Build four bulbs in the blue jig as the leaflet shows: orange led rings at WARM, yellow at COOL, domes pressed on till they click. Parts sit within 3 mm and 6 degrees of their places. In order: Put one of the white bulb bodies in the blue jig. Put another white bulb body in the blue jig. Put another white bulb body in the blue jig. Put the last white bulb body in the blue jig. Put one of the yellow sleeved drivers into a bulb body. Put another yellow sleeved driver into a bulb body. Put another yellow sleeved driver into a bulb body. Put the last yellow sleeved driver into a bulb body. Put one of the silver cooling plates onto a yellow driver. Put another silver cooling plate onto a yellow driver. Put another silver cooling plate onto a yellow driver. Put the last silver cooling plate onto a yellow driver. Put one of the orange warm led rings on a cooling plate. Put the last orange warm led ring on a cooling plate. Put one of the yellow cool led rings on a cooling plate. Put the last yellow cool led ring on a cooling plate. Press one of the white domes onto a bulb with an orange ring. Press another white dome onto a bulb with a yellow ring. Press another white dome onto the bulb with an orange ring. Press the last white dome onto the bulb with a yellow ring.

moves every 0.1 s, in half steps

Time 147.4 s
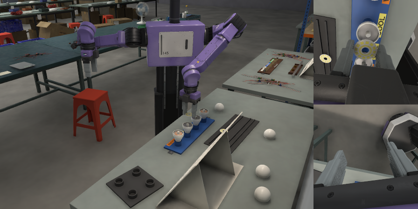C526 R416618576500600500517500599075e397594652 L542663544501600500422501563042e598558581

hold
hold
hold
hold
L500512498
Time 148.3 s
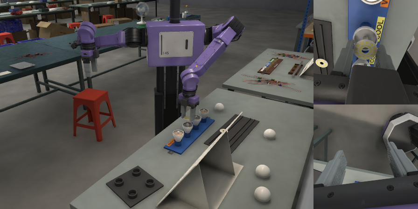C526 R417618576500600500517500599075e397594652 L541669543500600500422500563042e596562580

L500542500
L500530500e497524493
L500522500
L500512500
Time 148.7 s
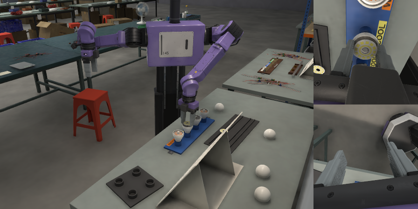C526 R416618576500600500517500599075e397594652 L541675543500600500422500563042e595567578

L502506500
hold
hold
L500500500500500500510
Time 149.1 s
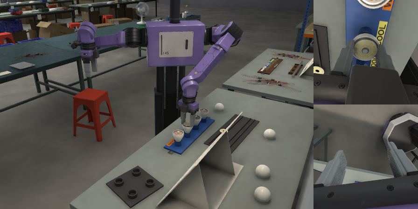C526 R417618576500600500517500599075e397594652 L541677543500600500422500563042e595567578

L500500500500500500507
hold
hold
L500498500
L500484500
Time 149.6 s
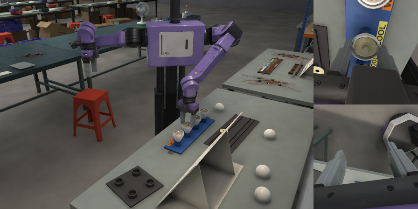C526 R417618576500600500517500599075e397594652 L541677543500600500422500563049e595567578

L502468500
L512452502
L524448505
L547456507
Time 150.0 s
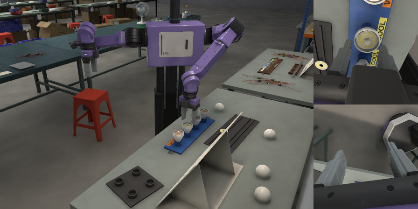C526 R416618576500600500517500599075e397594652 L542669544500600499422500563049e597562580

L569472510e560476518
L591494512e573486521
L605512515500500498513e577496521
L613526518e575500523
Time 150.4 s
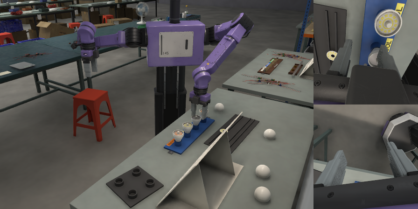C526 R417618576500600500517500599075e397594652 L557667545500600499422500563054e609558584

L612532520
L610540522
L605546525
L597550525e560522524
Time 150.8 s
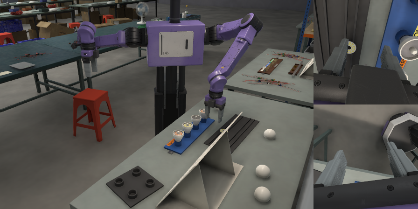C526 R417618576500600500517500599075e397594652 L577674549500600499422500563062e622559588

L587546525
L567538521
L548526516
L525514507
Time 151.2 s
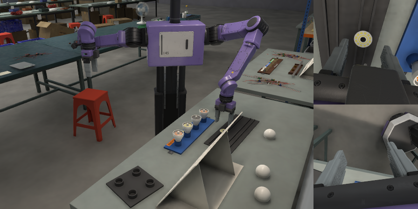C526 R417618576500600500517500599075e397594652 L591681553500600500422500563062e630563591

hold
hold
hold
hold
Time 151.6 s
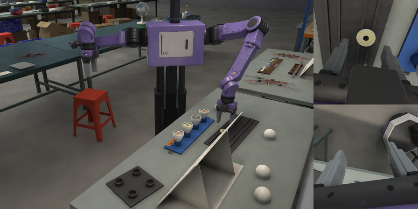C526 R417618576500600500517500599075e397594652 L592682553500600500422501563062e631563592

L500516502502498500490
L500534502
L500552502
L500556500
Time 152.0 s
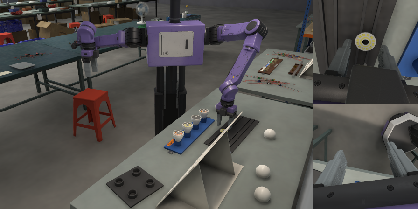C526 R417618576500600500517500599075e397594652 L592688553500600501422500562052e629566590

L500548500e493534486
L500532500
L500516500
L500506500
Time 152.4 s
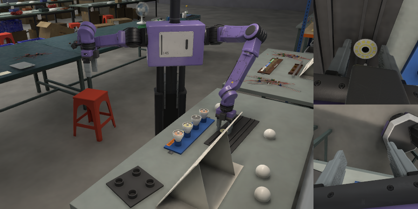C526 R417618576500600500517500599075e397594652 L592694553500600501422500562052e628571587

hold
hold
hold
L500500500500500500484
hold
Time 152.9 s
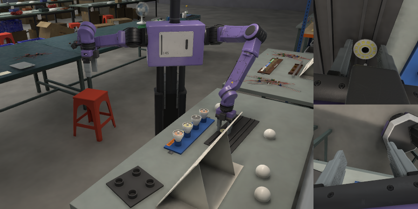C526 R417618576500600500517500599075e397594652 L592694553500600500422500562048e628571587

hold
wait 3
L500480500
L498458502
L487426504
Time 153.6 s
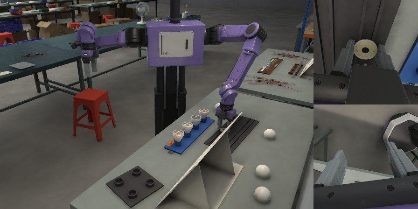C526 R417618576500600500517500599075e397594652 L592691553500600500422500562042e628569588

L472408509500502500500e509440526
L444404514
L418414521
L397432527
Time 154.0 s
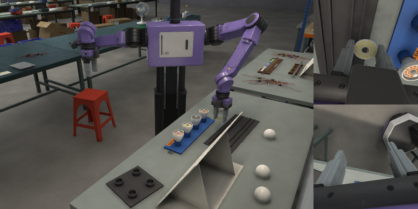C526 R417618576500600500517500599075e397594652 L583674555500600500422500563042e627558591

L386446531e440462484
L386454533e438468484
L394456532500502502500
L417466527
